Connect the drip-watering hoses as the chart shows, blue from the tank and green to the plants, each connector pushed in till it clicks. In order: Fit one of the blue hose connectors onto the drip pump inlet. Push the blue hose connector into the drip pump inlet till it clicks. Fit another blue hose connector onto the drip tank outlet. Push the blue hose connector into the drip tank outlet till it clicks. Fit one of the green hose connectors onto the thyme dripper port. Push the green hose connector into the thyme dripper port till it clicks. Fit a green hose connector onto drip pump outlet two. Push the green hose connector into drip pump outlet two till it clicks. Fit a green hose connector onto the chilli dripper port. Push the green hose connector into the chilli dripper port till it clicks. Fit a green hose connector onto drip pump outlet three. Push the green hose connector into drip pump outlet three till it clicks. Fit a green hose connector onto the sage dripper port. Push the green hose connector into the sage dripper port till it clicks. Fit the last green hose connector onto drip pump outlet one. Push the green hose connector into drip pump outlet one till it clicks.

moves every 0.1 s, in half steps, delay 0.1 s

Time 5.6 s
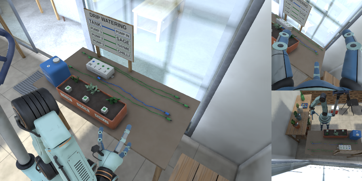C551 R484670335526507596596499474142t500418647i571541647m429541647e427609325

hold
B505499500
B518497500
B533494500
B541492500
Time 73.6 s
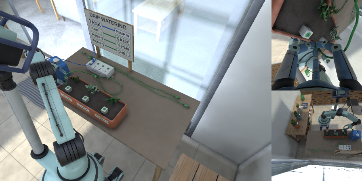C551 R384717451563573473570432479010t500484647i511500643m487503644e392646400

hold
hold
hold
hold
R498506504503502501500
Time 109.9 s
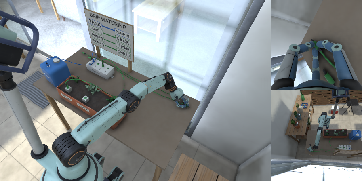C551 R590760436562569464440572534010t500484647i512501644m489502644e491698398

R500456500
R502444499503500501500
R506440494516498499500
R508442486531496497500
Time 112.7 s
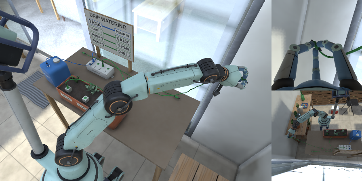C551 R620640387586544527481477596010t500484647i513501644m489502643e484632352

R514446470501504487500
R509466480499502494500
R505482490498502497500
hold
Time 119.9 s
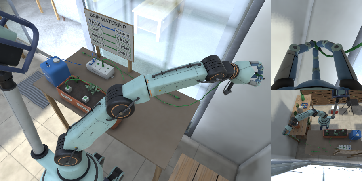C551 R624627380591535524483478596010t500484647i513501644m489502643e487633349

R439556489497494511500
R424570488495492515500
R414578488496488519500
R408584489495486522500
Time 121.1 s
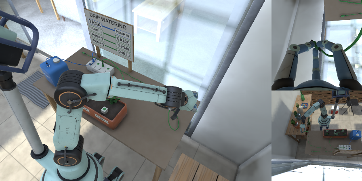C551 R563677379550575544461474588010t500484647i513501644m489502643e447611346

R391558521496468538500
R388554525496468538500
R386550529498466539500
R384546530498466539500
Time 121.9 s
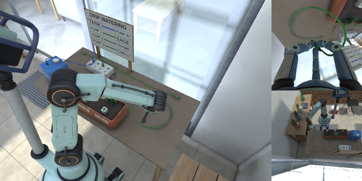C551 R510699391484585550444450566010t500484647i513501644m489502643e443610347

R379530529504474533500
R375530531505476530500
R378528532503482524500
R378530532502488518500
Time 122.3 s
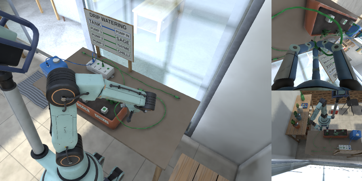C551 R486704396459578548446437556010t500484647i513501644m489502643e441610347

R387534531502494511500
R400538529
R422540526
R446540522498500501500
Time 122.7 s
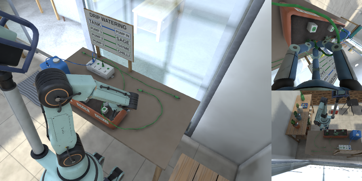C551 R459713404451573546448432552010t500484647i513501644m489502643e433609345

R472530515
R488518507
R495510503
hold
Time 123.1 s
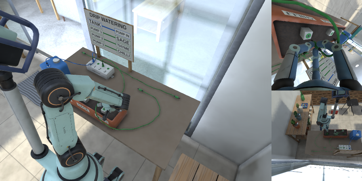C551 R453719406450574546448432552010t500484647i513501644m489502643e435609346

hold
hold
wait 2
R501504497
R502510496
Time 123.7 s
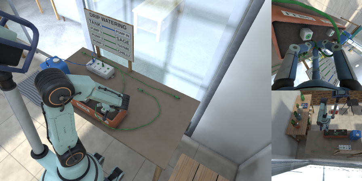C551 R453719406450574546448432552010t500484647i513501644m489502643e435609346

R502514496
R501518494
R501514497
R501510502
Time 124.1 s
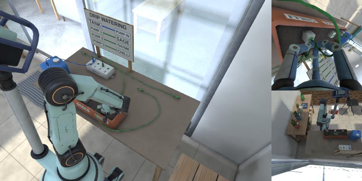C551 R453722405450574546448432552010t500484647i513501644m489502643e437610347

R499508503
R499506503
R498506501
R500508500
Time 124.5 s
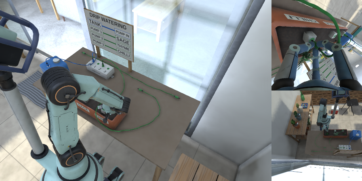C551 R453724406450573546448432552010t500484647i513501644m489502643e439610349

hold
R500504500
R500504500
hold
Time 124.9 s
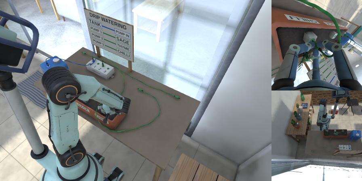C551 R453725406450573546448432552010t500485646i513501644m489502643e440610349

hold
R498508501
R498512501
R500510500
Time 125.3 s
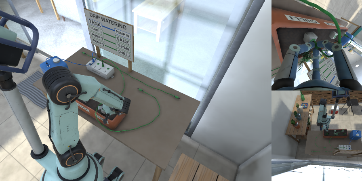C551 R453725406450573546448432552010t500485646i513502644m489503643e440610349

R500508500497500499500
hold
hold
R498506501500500500500t500498501
Rt500494501i503506502m495506503
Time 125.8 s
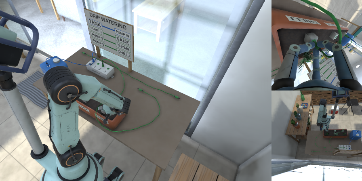C551 R453726406450574546448433553010t500486646i513502644m490503643e440610350

R498504501t500493501i506509503m491509504
R498502501t500494500i507510503m490509504
R500498500t500498500i505508502
R500496500i501502500m499501500
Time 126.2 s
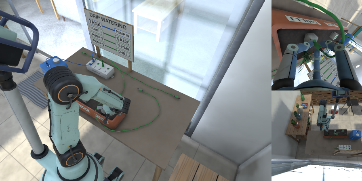C551 R453726406450574546448433553027t500480646i519512647m481512647e440610350

R500492500497498495500i499499499m502498499
R500488500495498492500
R502486499494498490500t500501500i499498500
R502486499493498488500i499499500m501499500
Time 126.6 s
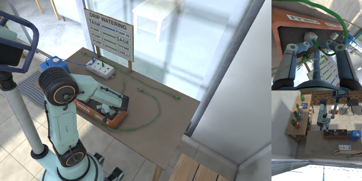C551 R453724406453577543445436554026t500479647i518511646m482511646e438610348

R502486499493496488500i499499500
R502488499494498490500
R500492500
hold
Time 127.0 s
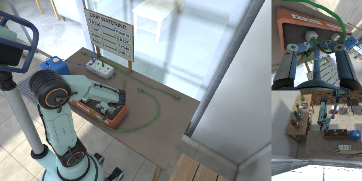C551 R454722405459583538439444556023t500480647i517510646m483510646e432608344

R500500500498498501500
hold
R500500500500500500500
hold
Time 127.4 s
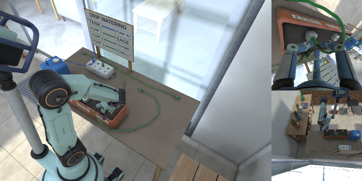C551 R454722405458583537439444556023t500480647i517510646m483510646e432608343

hold
R497500499i500500501
hold
R497500499i501501501
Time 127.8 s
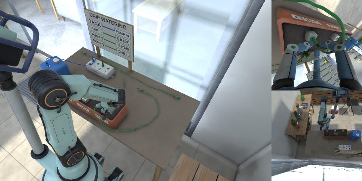C551 R453721405459583538439444556023t500480647i517509647m483510646e432608343

hold
Ri501501500
hold
Ri492495499m509495500
Ri491495500m508495501
Ri490495500m509495500
hold
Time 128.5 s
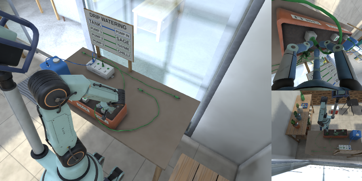C551 R453721405459583538439444556016t500480647i513507647m488507647e432608343

Ri495498499m504498499
Ri493497497m506496498
Ri491496496m509495497
Ri489495494m512494495
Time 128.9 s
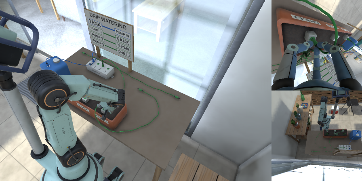C551 R453721405459583538439444556012t500480647i509505648m490505648e432608343

Ri488495493m513494493
Ri486496492m514495492
Ri485498492m514497492
hold
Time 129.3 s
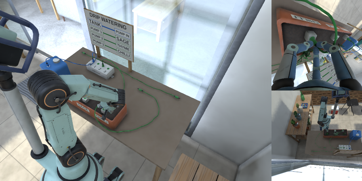C551 R453721405459583538439444556009t500480647i509502647m492502647e432608343

hold
R500504500
R502508499
R502510499
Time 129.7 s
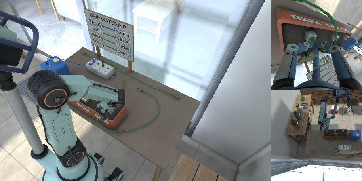C551 R453721405459583538439444556009t500480647i509503647m492503647e432608343

R501514502
R501516502i496501499m502501499
R500518500i494500499m503500499
R500520500i492498498m504498498
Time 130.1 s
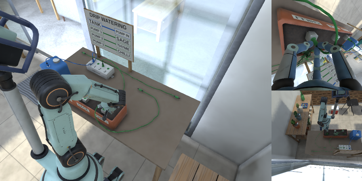C551 R454723405458583538439444556012t500480647i509506647m491506647e433609344

R500516500i490495497m507494497
R500518500i489490496m509490496
R501520502i490487495m509487496
R499522503
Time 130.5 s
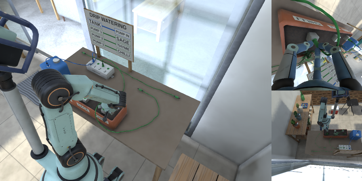C551 R454724404458582538440443556012t500480647i508506648m490506648e435609345

R499518503
hold
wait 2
R496512505i499499499m501499499
R494506506i499500500m501500500
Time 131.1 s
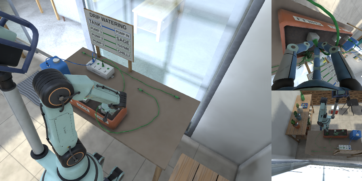C551 R454724404458582539440443556011t500480647i509506649m491506649e435609345

R496502505t500498500i502502500m498502500
R498496504t500495500i503503500m496503500
R498494501t500490500i513509499m487509499
R503490498t500495500i514509498m487508498
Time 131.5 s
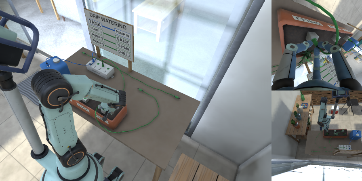C551 R454723405458583538439444556021t500475647i512508648m487508648e433609344

R512484490t500501500i511506498m492504499
R522478482m498501499
R536468475t500504500i503501499m501499500
R551462475498502501500i499499500
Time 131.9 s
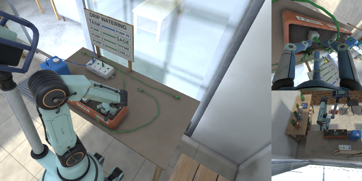C551 R457719402459583538439444556034t500476647i523514646m479513647e432608343

R566464492494510506500i497498501
R577470511490522514500i497498501
R572482528484534520500
R560494540480540524500
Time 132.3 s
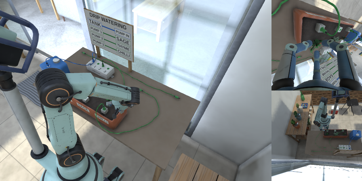C551 R472712402457582538451444566031t500477647i521512647m480512647e435609346

R549502545478544525500
R546506547478546528500
R541508547478546528500
R538508545477544527500
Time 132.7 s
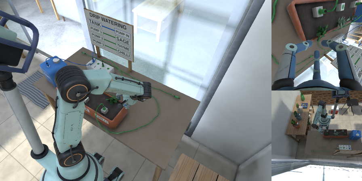C551 R483712412454580539487451586031t500477647i520512647m480512647e448613353

R535508542475544528500
R534510540475544528500
R533510538475544528500
R532510536474542526500
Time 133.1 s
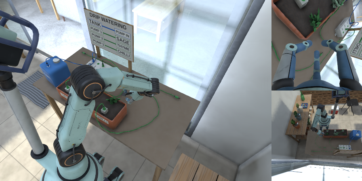C551 R491714422450577539530473592030t500477647i520512647m480512647e460619361

R530512536472542527500
R530512536472542527500
R530514536472542527500
R528514534472542527500
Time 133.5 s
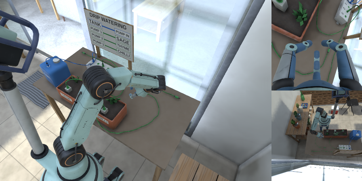C551 R497716429447575539557498582030t500477647i520512647m480512647e466624365

R531516535469540526500
R532516536469540526500
R533518538469540526500
R532520539469540526500
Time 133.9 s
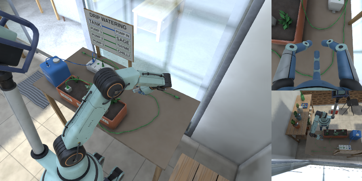C551 R505720438443573538577533554030t500477647i520512647m480512647e477635372

R533522541468538525500
R535522542467538526500
R538528545465540524500
R539532547465540524500
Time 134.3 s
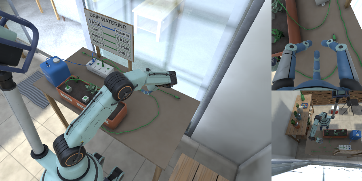C551 R512724446440571536580555523030t500477647i520512647m480512647e483644377

R536536550465538524500
R535542551465536524500
R528550549466536521500
R520560547469532519500
